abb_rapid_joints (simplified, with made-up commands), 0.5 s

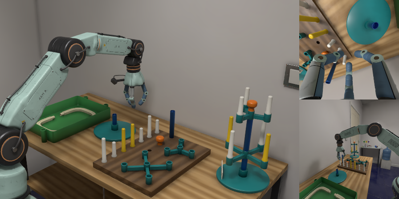R joints 22 36 59 2 75 -29, 557 -237 174, 0 -4 -100, 99 11 -1, 32, tips 0 -24 147, 21 12 146, -21 12 147. Torso joints 214. Base. Camera -902 -734 821, 89 26 -38, 29 -96 2
MoveAbsJ [22.3,35.6,59.5,1.5,74.7,-28.6], v10, fine, tool0;
g_MoveTo 31.7;
Set_thumb [0.0,-23.8,146.6];
Set_index [20.5,12.0,146.4];
Set_middle [-20.9,11.8,146.6];
Set_torso [214.0];
Set_base [0.0,0.0,0.0];

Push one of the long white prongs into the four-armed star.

MoveAbsJ [29.5,41.0,52.6,4.9,77.5,-36.9], v150, fine, tool0;
g_MoveTo 32.1;
Set_thumb [0.0,-24.3,146.2];
Set_index [19.9,12.0,146.5];
Set_middle [-21.7,11.9,146.5];
Set_base [-0.2,0.0,0.0];
